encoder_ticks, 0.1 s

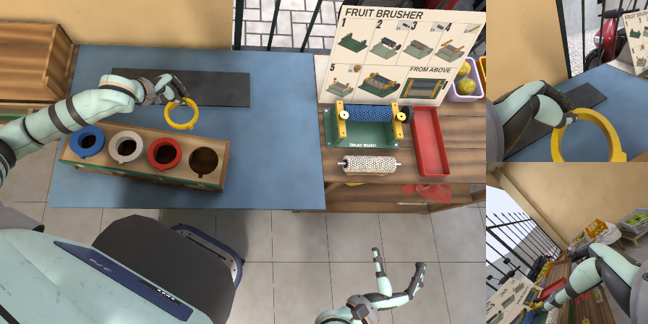R joints -35 34 2 134 118 45 -19, 337 -416 253, 98 19 -6, 19 -98 -5, 81, tips 13 -10 103, 18 89 104, 3 89 105. L joints 15 44 -24 115 46 -69 97, 476 204 160, 18 -54 -82, -93 -38 5, 4, tips 13 -29 105, 18 -46 106, 3 -46 106. Torso joints 320. Base. Camera 162 -100 896, 30 10 -95, 48 -88 6
1651,2437,2068,3568,3390,2560,1835,81,13,-10,103,18,89,104,3,89,105,2223,2550,1770,3351,2569,1264,3149,4,13,-29,105,18,-46,106,3,-46,106,320,0,0,2048

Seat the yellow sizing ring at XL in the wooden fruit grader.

1651,2437,2068,3568,3390,2560,1836,81,13,-10,103,18,89,104,3,89,105,2246,2565,1730,3356,2628,1301,3066,0,14,-38,102,18,-40,104,3,-43,105,320,0,0,2048
